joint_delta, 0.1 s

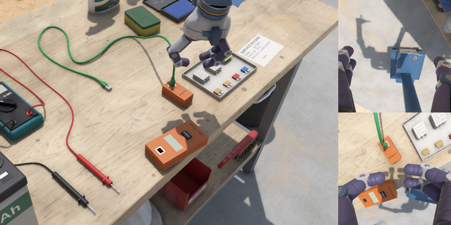R joints 143 28 86 145 52 -12, 586 -431 123, 7 -12 -99, -97 -26 -3, 27, tips 0 -23 129, 12 21 131, -12 21 131. L joints 135 0 60 0 -74 90, 660 225 215, 0 0 -100, 0 -100 0, 126, tips 0 75 145, 12 -74 147, -12 -74 147. Torso joints 749. Camera 736 214 663, -12 -68 -73, -99 7 10

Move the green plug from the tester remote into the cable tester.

R450502479505466491500t500500499i500500500m500500500 L499500499500499500500
